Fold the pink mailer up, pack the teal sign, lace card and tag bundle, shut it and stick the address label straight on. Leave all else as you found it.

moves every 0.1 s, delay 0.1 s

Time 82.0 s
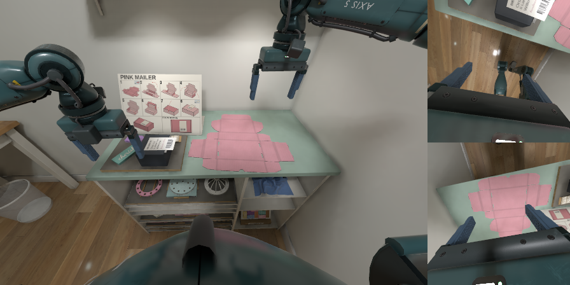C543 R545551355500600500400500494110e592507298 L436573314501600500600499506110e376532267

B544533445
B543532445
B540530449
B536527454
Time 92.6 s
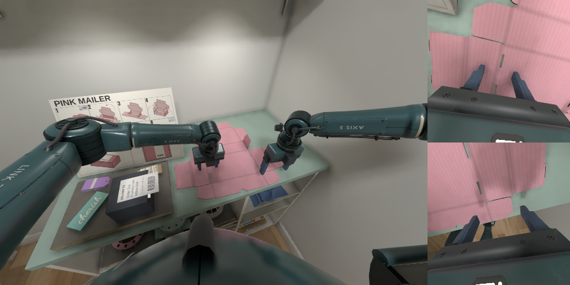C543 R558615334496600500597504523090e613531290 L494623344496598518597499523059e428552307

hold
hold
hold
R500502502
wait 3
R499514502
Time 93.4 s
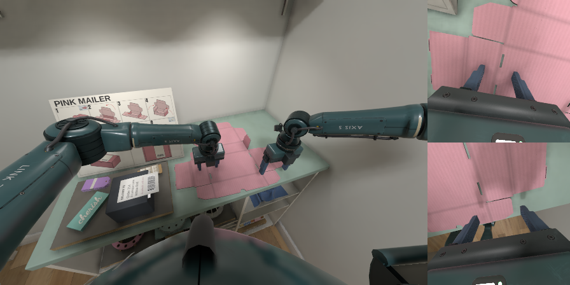C543 R558615334496600499597504523090e613531291 L494623344496598518597499523059e428552307

R498526502
R499525502
R499515501
R496507500
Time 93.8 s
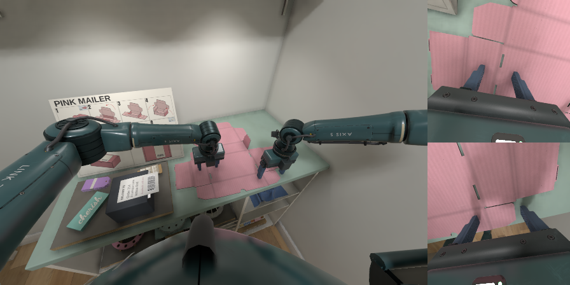C543 R557624334496600499597504523090e611534293 L494623344496598518597499523059e428552307

R494504499
R491504498
R490504498499500501500
R493502498499500500500
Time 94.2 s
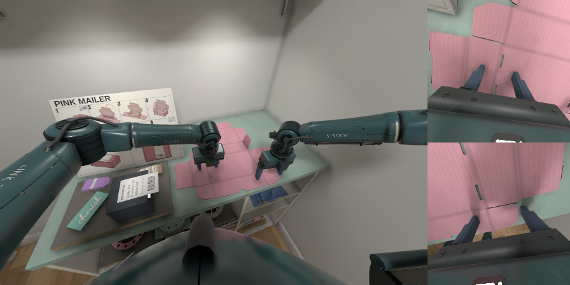C543 R555624334497600500597503523090e609534295 L494623344496598518597499523059e428552307

R496499499500500499500
R496496499500500499500
R496492499500500498500
R494487499500499498500
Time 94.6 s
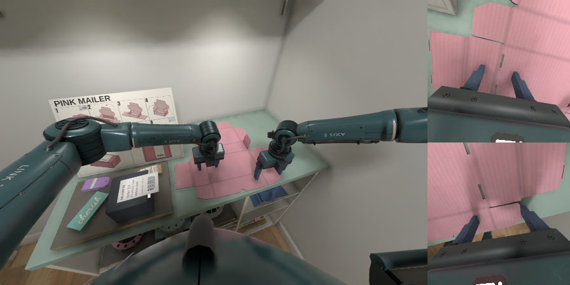C543 R554623334500600500597500523091e608534295 L494623344496598518597499523059e428552307

R493486499500499498500
R500495501499500503500
R509505503498500509500
R510510504497500512500
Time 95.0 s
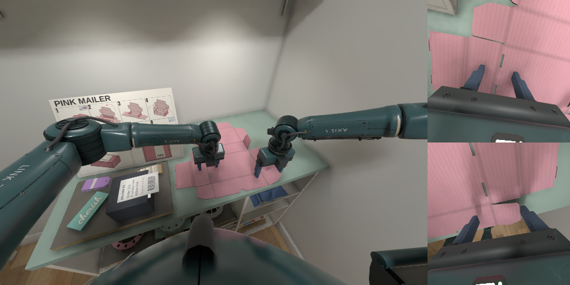C543 R554619334499600500597501523090e608532295 L494623344496598518597499523059e428552307

R504509503497500512500
R496505500498500508500
R492500498499500505500
R491490498498500507500
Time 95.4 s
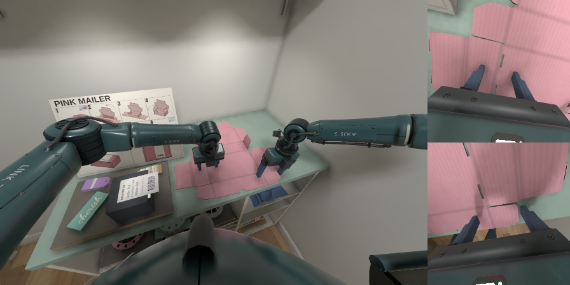C543 R555622334486599496596515523090e613536291 L494623344496598518597499523059e428552307

R492480499497500511500e509497490
R488476498497500512500e507494491
R482477497498500511500e504495494
R476483495500499507500 L500509500499500500500
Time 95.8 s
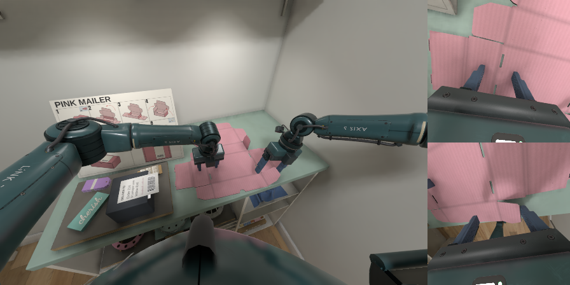C543 R552614333473596494594528522091e615535288 L494623345496598518597499523059e428552307

R473487495503499505500
R472493495504500505500
R473498495503500505500
R473506494500500506500
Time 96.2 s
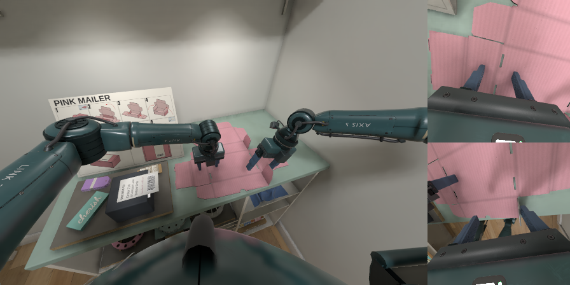C543 R541609331465594498591534524090e615533288 L494622344497598517597499523059e428552307

R474514494499499507500
R479525496498499506500
R487528498499500502500
R500501501501501496500
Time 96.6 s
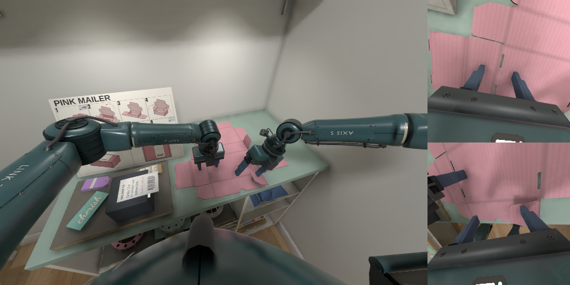C543 R531616329458591496588541524090e612537292 L494622344497598517597499523059e428552307

R511471503503501490500
R519465506503501488500e500473496
R524475509502501487485
R530487519503501489500
